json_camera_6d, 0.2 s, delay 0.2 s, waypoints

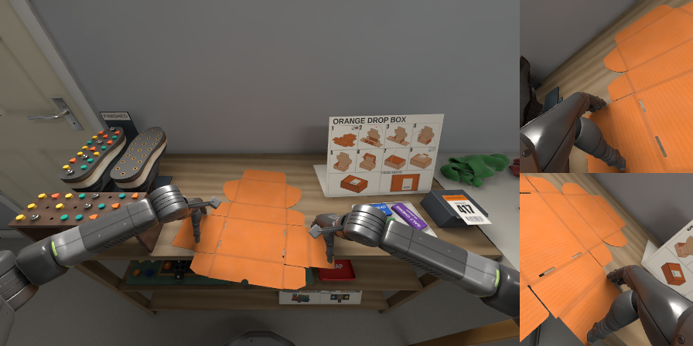R 192 214 622, -1 82 57, -16 -57 81, 96, tips 15 -12 123, 21 106 124, 4 107 125, -13 107 122, -28 104 102. L -198 171 666, 4 82 57, 8 57 -82, 96, tips 15 12 123, 21 -106 124, 4 -106 126, -13 -107 122, -28 -104 102. Base. Head 0 42. Camera 1407, 0 -73 -69
{"right": {"position": [0.192, 0.214, 0.622], "rotation": [-0.988, 0.079, -0.135, -0.156, -0.565, 0.810], "gripper": 0.096, "thumb": [0.015, -0.012, 0.123], "index": [0.021, 0.106, 0.124], "middle": [0.004, 0.107, 0.125], "ring": [-0.013, 0.107, 0.122], "little": [-0.028, 0.104, 0.102]}, "left": {"position": [-0.198, 0.171, 0.666], "rotation": [0.996, -0.079, 0.039, 0.078, 0.568, -0.819], "gripper": 0.096, "thumb": [0.015, 0.012, 0.123], "index": [0.021, -0.106, 0.124], "middle": [0.004, -0.106, 0.126], "ring": [-0.013, -0.107, 0.122], "little": [-0.028, -0.104, 0.102]}, "base": [0.000, 0.000, 0.000], "head": [0.002, 0.731]}

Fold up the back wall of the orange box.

{"right": {"position": [0.192, 0.214, 0.622], "rotation": [-0.988, 0.077, -0.135, -0.155, -0.558, 0.815], "gripper": 0.096, "thumb": [0.015, -0.012, 0.123], "index": [0.021, 0.106, 0.124], "middle": [0.004, 0.105, 0.126], "ring": [-0.013, 0.107, 0.122], "little": [-0.028, 0.104, 0.102]}, "left": {"position": [-0.196, 0.198, 0.640], "rotation": [0.994, -0.093, 0.055, 0.098, 0.561, -0.822], "gripper": 0.096, "thumb": [0.015, 0.012, 0.123], "index": [0.021, -0.106, 0.124], "middle": [0.004, -0.105, 0.126], "ring": [-0.013, -0.107, 0.122], "little": [-0.028, -0.104, 0.102]}, "base": [0.000, 0.000, -0.001], "head": [0.005, 0.731]}
